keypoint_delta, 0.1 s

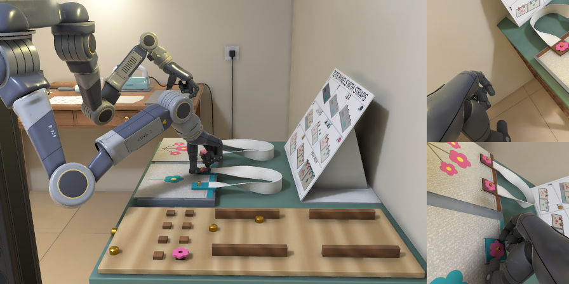R -34 448 1143, 6 100 -3, 54 -1 84, 21, tips 16 22 107, 17 72 108, 6 43 74, -10 40 65, -21 39 59. L -118 345 1599, 0 100 0, -100 0 5, 30, tips 16 -16 107, 16 -78 108, 6 -44 74, -10 -40 66, -21 -39 60. Base. Camera 473, 0 30 95, 100 1 0

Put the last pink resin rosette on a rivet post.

R499490495503499505498499497t500500500i500500500m500500500r500500501l501500500 L500500500495500500504500500t500501500i500500500m500500499r500500500l500500500 B500500500
